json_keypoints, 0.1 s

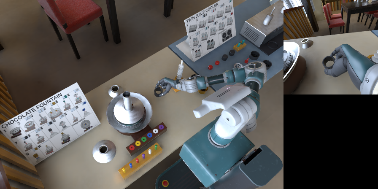R 519 -117 56, 18 68 -71, 97 -26 -1, 29, tips 15 15 124, 15 75 125, 7 44 66, -10 40 59, -21 40 53. Base. Camera -21 362 1222, 43 -28 -86, -59 -81 -3
{"arm": {"points": [497.5, -198.4, 140.9, 495.2, -110.4, 55.7, 542.7, -123.3, 55.5], "thumb": [14.8, 15.0, 124.4], "index": [15.0, 74.8, 125.1], "middle": [6.6, 43.6, 66.4], "ring": [-9.9, 40.3, 59.2], "little": [-21.2, 39.6, 53.3]}, "base": [0.0, 0.0, 0.000]}

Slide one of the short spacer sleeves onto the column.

{"arm": {"points": [496.0, -187.9, 189.4, 500.6, -101.9, 104.2, 534.2, -110.9, 104.0], "thumb": [16.8, 32.9, 121.4], "index": [17.0, 57.3, 121.3], "middle": [6.6, 43.6, 64.1], "ring": [-9.9, 41.3, 56.6], "little": [-21.2, 40.4, 51.9]}, "base": [0.1, 0.0, 0.000]}
